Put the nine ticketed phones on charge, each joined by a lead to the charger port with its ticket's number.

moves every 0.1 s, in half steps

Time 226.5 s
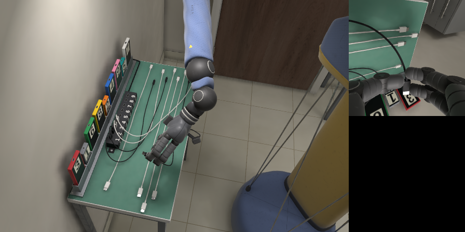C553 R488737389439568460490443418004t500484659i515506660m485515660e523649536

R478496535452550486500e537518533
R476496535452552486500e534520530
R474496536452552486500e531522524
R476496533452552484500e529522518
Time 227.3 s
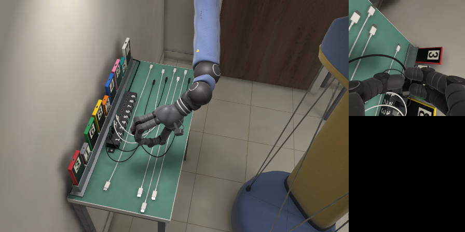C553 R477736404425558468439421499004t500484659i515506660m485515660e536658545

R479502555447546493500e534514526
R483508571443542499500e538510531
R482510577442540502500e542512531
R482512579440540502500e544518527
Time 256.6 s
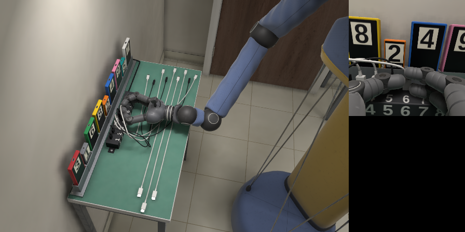C553 R456758457403510520520499598002t500486659i515505661m485515661e599714522

hold
R502512500
R502506500
R502498500
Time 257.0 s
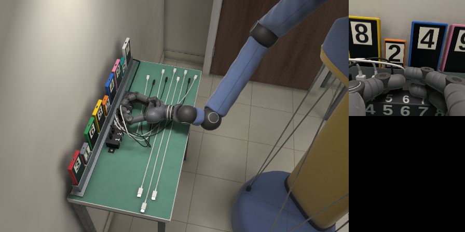C553 R456758457403511520519499598002t500486659i515505661m485515661e599714523

R502492500
hold
hold
R502498500
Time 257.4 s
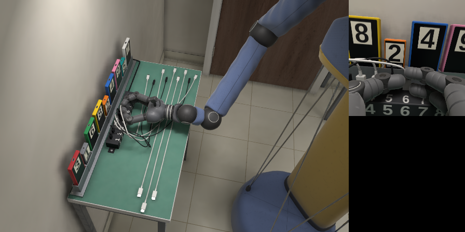C553 R456758457403512519519498598002t500486659i515505661m485515661e599714523

R502504498
R502502498m500486492
R502498498
Rt500510493i500493494m500490494
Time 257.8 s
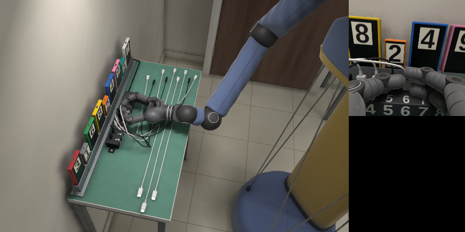C553 R456758456403511520520498598002t500486659i515505661m485515661e599714523

Rt500501498i500505498m500498497
Rt500494499i500513499m500503498
Rt500493501i500513500m500504499
Rt500493501i500511500m500504500
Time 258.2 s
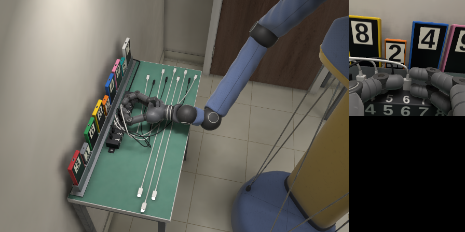C553 R456758456403511520520498598012t500482658i515515660m485517660e599714523

R502496500t500495501i500504500
Rm500501500
hold
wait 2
R512494496t500499501e496498503
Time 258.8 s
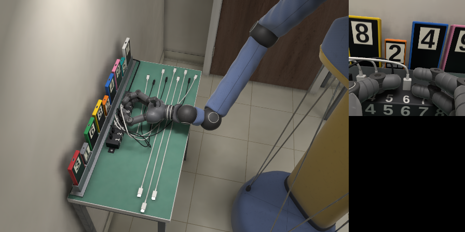C553 R456758456403511520519498598019t500478658i515520660m485520660e600714523

R520492495
R526490495t500501500
R529486494500498498500
R540470497499482490500e535472568
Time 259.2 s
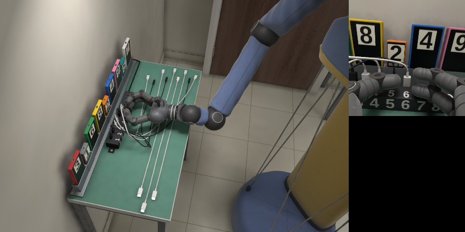C553 R460757456403512519519498598019t500478659i515519660m485520660e601713524

R548450498497464480500t500501500e549438625
R550442493503456475500e525410646
R542444484509456479500e484392641
R526456464526456484500
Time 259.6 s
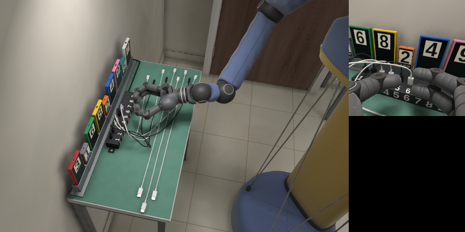C553 R470747453404527494493495600018t500479659i515519660m485520660e606699549

R507468443547456490500
R495472428560456496500
R492472424564454500500
R492472426564454500500e414450519
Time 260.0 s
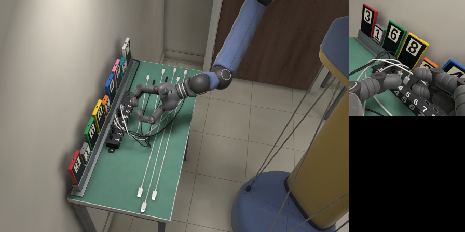C553 R470743442409535480467465588018t500479659i515519660m485520660e593688557

R494472426564454500500e409450512
R494472426564456500500e409454502
R492472426564456498500e412460493
R495472428564454500500e416462489
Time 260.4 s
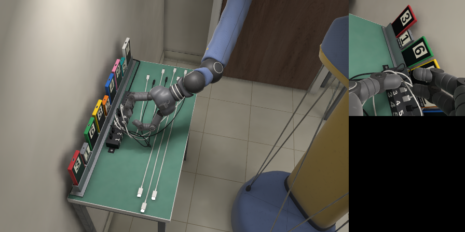C553 R468738425418549472443430543018t500479659i515519660m485520660e576681556

R497476434563454502500e424466486
R507484445558450509500e434462491
R512492456556446513500e444458501
R518498465552444515500e452456506
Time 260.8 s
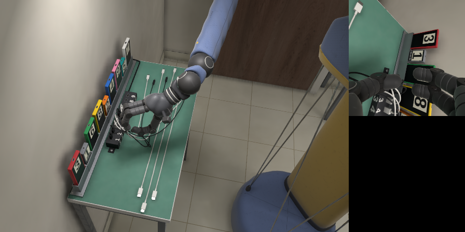C553 R469735414425558468442419490018t500479659i515519660m485520660e563675554

R520498467550444516500e456458504
R520500465551442518500e456460502
R519500463551442518500
R520500465550444516500
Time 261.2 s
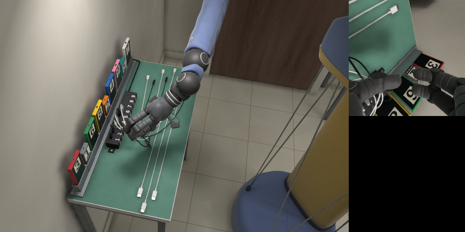C553 R472736406432562461466426441018t500479659i515519660m485520660e554669553

R518498465550444516500
R518498465550444516500
R520498465551444518500
R518498469549446520500
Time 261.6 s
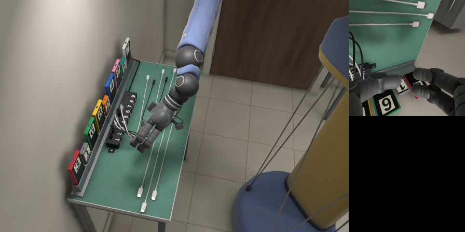C553 R476736399439569460503452412018t500479659i515519660m485520660e545665548

R516498472546446524500
R515498474544446528500
R517500474544446530500e469482482
R517498474544446530500
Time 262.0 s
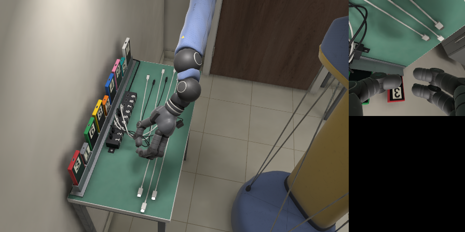C553 R478737395441571461540483410018t500479659i515519660m485520660e538662543

R515498474544446530500
R515500476544444530500
R515500476544444530500
R515498476544446530500
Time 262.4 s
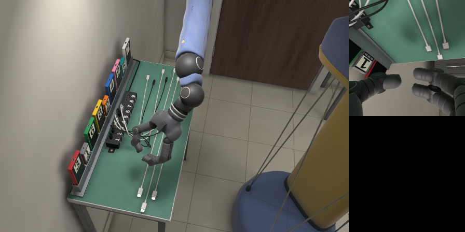C553 R481737389442571460574526438018t500479659i515519660m485520660e532659539

R515498476544446530500
R511504474537458517500e464482468
R503512477524478497500e456480453
R495516480518494484500e450482440
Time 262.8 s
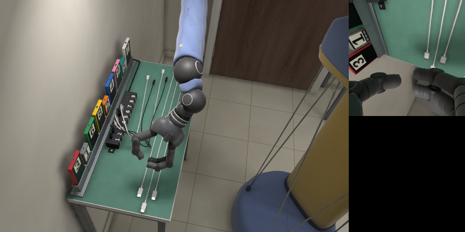C553 R483739384445574462583547471018t500479659i515519660m485520660e525656532

R494518485517500478500e449484432
R494522483519502473500e442480415
R493528477524502465500e429470390
R488532473529502460500e430474368
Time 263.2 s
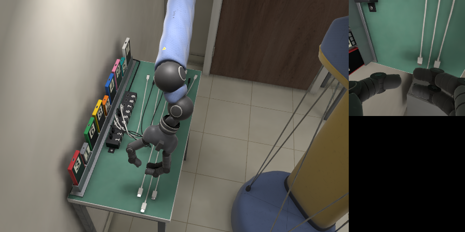C553 R481745381459587471591535477018t500479659i515519660m485520660e513652515

R486538470534502455500e440486353
R488540467534502453500e445480344
R490534469531502458500e451468355
R493524475526502464500e461464376
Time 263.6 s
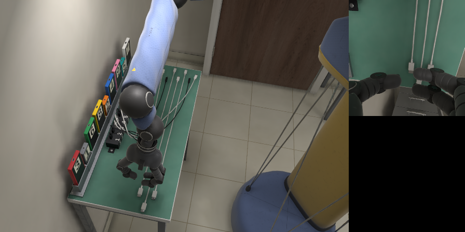C553 R478754375488599491598511482018t500479659i515519660m485520660e502648487

R498514484519502475500e474468409
R499508490512502486500e484476440
Re492488469
hold
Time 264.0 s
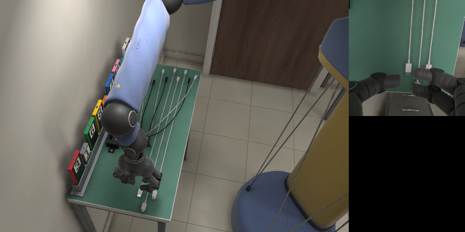C553 R477757373500600500598500481018t500479659i515519660m485520660e498642474

hold
hold
R504506499500500498500e499500496
R506518503499500496500e497494496
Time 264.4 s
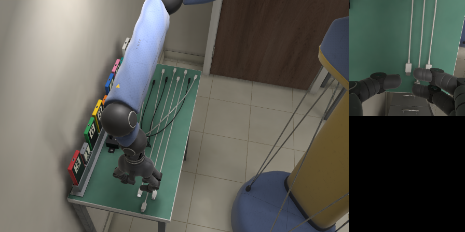C553 R478757373500600500598500481018t500479659i515519660m485520660e497642474

R507530509499500496500e497494494
R508536513501500496500e501502496
R508540513501500494500e506514497
R510540513499500494500
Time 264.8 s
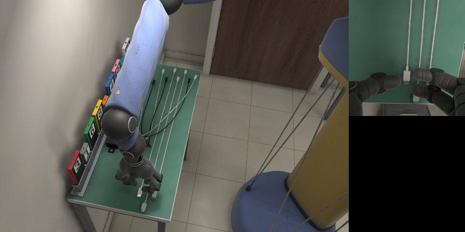C553 R479765375504600501598496481018t500479659i515519660m485520660e497642473

R507534509
R504526503
R504520497
R504514497
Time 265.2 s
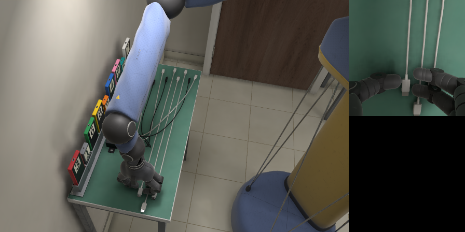C553 R480772377506600500598494481018t500479659i515519660m485520660e499646473

R502508500
R502502500
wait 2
R504498499m500499500
R504496499t500498502
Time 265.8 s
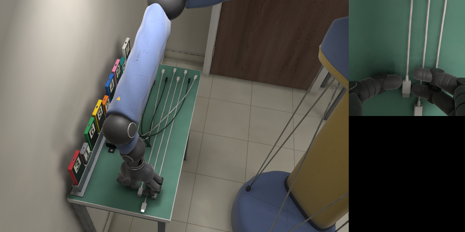C553 R479773376505600500598495481017t500480658i515519660m485519660e499646473

hold
R502496502
R502500502
R502504500
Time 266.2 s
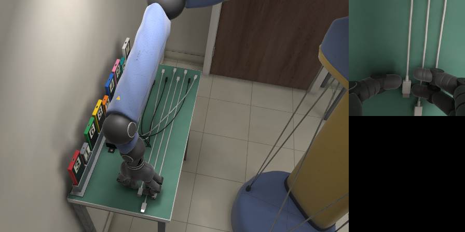C553 R479772377505600500598495481017t500480658i515519660m485519660e499646473

hold
Rt500498502
hold
hold
Rt500503501i500495500m500495500
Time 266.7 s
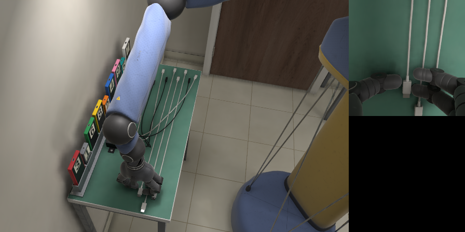C553 R479773377505600500598495481017t500480658i515519660m485519660e499646473

Rt500504501
Ri500495500m500495500
R506502499t500498501i500495500m500499500
Ri500495500
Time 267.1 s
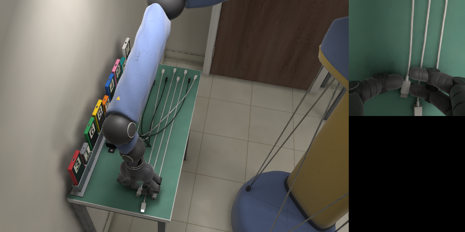C553 R479773377505600500598495481009t500482658i515513660m485515660e499646473

Ri500495500m500501500
Ri500495500m500501500
Ri500495500
Ri500495500
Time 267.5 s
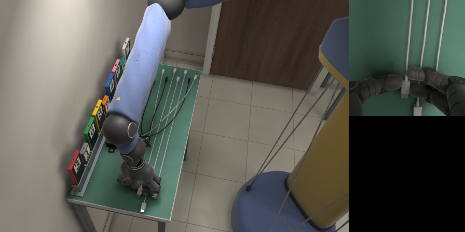C553 R479773377505600500598495481008t500482657i515508660m485516660e499646473

Ri500495500
Rt500502501i500499499m500498500
Rt500504499i500498498m500496499
Rt500506498i500496497m500495498
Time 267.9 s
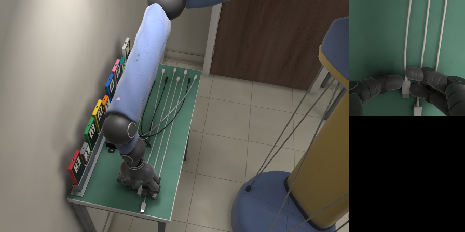C553 R479773377505600500598495481006t500483658i515506660m485515660e499646473

Rm500495498
hold
hold
R504496499
R504488499m500495498
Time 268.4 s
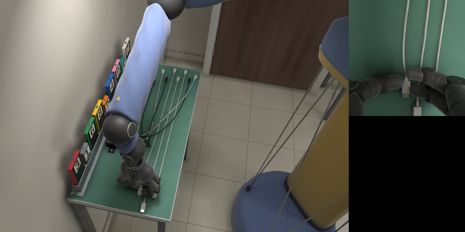C553 R479772377505600500598495481005t500483658i515506660m485515660e499646473

R504480499
R502476500t500503499i500498499m500497499
R502472500
R502468500
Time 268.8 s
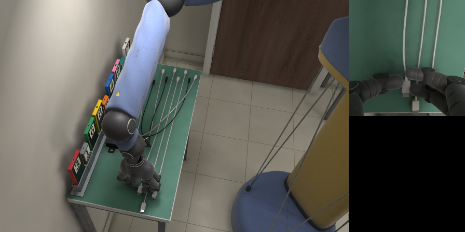C553 R479768377505600500598495481005t500483658i515506660m485515660e498644474

R502470500
R502480500m500497499e491480495
R502488500t500503499e491480491
hold
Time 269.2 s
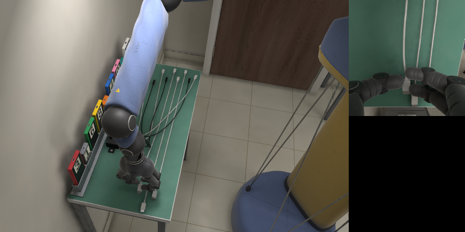C553 R479764377505600500598495481005t500483658i515506660m485515660e497640474

Ri500497499
R504498499
hold
R504496499
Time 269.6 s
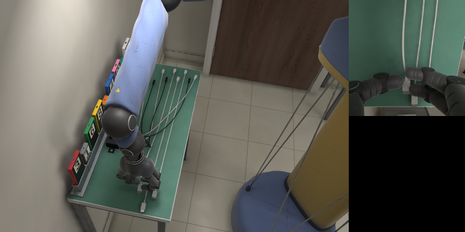C553 R479764377506600500598495481004t500483658i515506661m485515661e497640474

R502480502
R503460506e489468511
R506444515490500515500e487446552
R513438522478500533500m500496498e499454603
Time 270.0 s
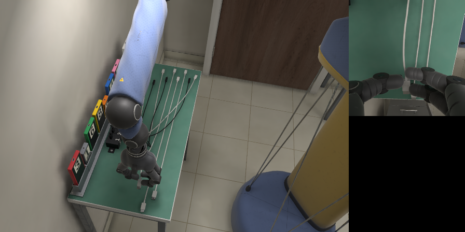C553 R480757379498600496598501481004t500483658i515506661m485515660e495634479

R520438530468502549500i500497498e519476641
R520442528463502555500t500504498i500496498
R519450522466500551500t500505498m500496498
R516460516472500544500m500495498
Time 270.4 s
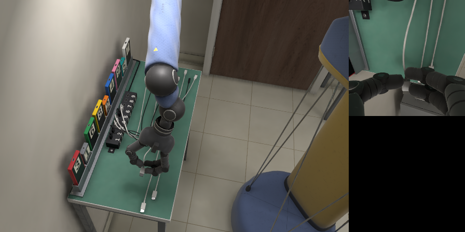C553 R483745383464590474592531477004t500483659i515505661m485514660e500631506

R514466512473500540500t500506497i500495497
R510470517470508532500m500494497e559528609
R507472519467516523500e562532601
R501478524463528511500e560534585
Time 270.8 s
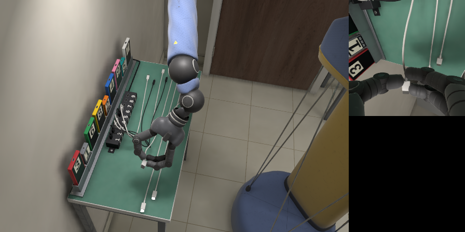C553 R484739386445575462583542463004t500484659i515505660m485514661e510636525

R495486525461540495500t500507497e549528564
R489494526459548481500
R489498522456550473500
R491498521456550472500i500494497
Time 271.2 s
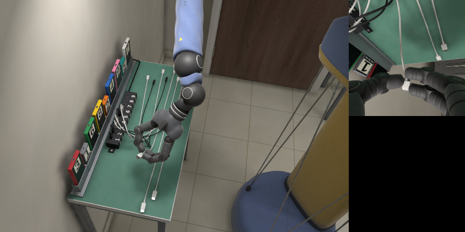C553 R482738392442571460567515428003t500484659i515505660m485514660e518641535

R491496525458552471500
R491496525458550471500e524504529
R491496523458550473500
R489496524458552473500
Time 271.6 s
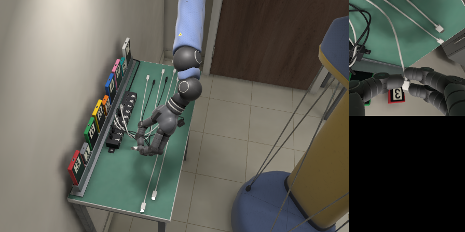C553 R479738397442571460536478409003t500484660i515504660m485514660e524642542

R491496523458552471500
R491496523458550473500
R490496530457550479500
R486496534453550482500e533504534
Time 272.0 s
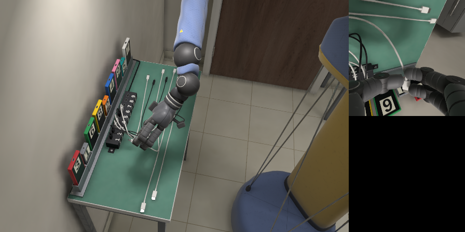C553 R477737402440569460501451413003t500484660i515504660m485514660e529644547

R486496534452552484500e530504532
R486494534452552484500
R488496534454552484500
R488496534454552486500
